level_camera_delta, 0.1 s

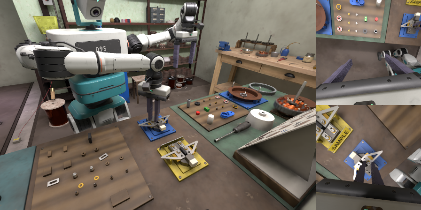R -11 402 543, 0 100 0, -90 0 43, 20. L 154 226 842, 0 100 0, -74 0 -68, 128. Base. Camera 444, 1 52 85, 100 -2 0

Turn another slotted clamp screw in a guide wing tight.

R501499499500506500505 L500500500 B500500500
